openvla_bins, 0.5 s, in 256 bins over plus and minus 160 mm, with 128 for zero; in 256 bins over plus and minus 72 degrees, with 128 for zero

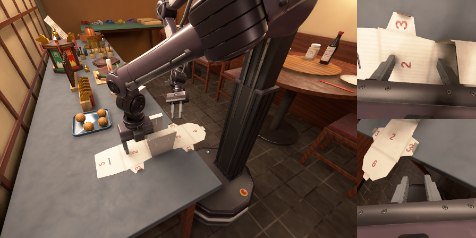R -7 -13 796, -4 98 -22, -88 7 47, 30. L -152 105 615, -5 75 66, 88 -28 38, 80. Base. Camera 1237, 2 -79 -61

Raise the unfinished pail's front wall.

132 142 132 128 128 128 70 128 128 128 128 128 128 186 128 128 128
